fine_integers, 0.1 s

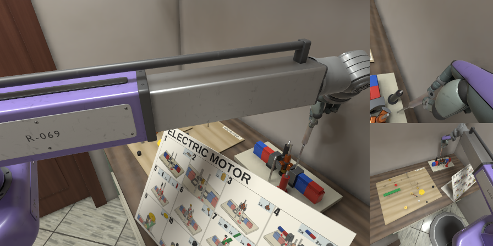R 865 -154 214, 2 1 -100, 81 58 3, 0, tips 16 38 122, 16 63 122, 7 33 70, -8 29 65, -17 31 57. Base. Camera 282 -422 584, 41 72 -57, 86 -51 -3
86484,-15368,21442,14269,27821,340,0,1566,3822,12162,1569,6307,12235,681,3286,7031,-803,2867,6451,-1701,3064,5684,0,0,0

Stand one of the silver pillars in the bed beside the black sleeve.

86516,-15318,20907,14266,27818,341,0,1812,5128,11657,1762,5002,11924,679,3242,7099,-786,2909,6343,-1604,3062,5837,0,-14,1
